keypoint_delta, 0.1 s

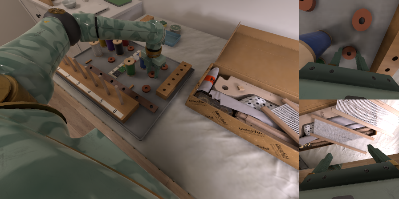R 583 140 -4, 0 100 0, 81 0 -59, 110. L 15 445 447, -1 100 0, 73 1 -68, 41. Base. Head 36 57. Camera 463, 0 84 54, 100 0 0

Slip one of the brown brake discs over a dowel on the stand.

R500500500 L499484500491499506506499492 B500500500
